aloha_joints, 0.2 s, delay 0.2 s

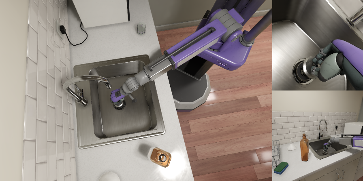R joints 30 76 119 -10 -40 16, 647 -355 815, 0 0 -100, 75 -66 0, 12, tips 16 34 122, 23 58 122, 6 62 123, -8 29 64, -17 31 56. Torso joints 656. Camera 835 -99 1911, -27 -17 -95, -50 86 -1
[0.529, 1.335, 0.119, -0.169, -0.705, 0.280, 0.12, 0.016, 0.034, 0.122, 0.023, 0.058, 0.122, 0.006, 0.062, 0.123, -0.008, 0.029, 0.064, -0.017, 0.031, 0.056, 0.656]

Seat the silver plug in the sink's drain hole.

[0.526, 1.264, 0.130, -0.188, -0.635, 0.305, 0.00, 0.016, 0.049, 0.116, 0.022, 0.054, 0.121, 0.005, 0.050, 0.118, -0.008, 0.028, 0.064, -0.016, 0.031, 0.057, 0.656]
